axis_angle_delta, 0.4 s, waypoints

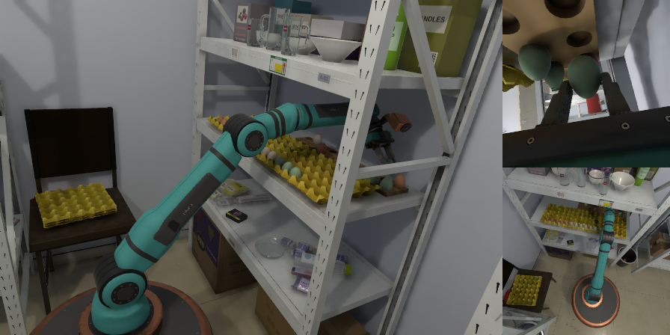R 197 -950 985, -72 -20 -67, 27 -96 0, 40. Base. Camera -827 -140 1410, 89 -24 -39, -22 -97 10

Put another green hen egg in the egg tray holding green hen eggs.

position: -2.1 15.2 2.5; rotation: -0.27 0.55 0.79 0.1; gripper: 3.8
base: 0.0 0.0 0.0
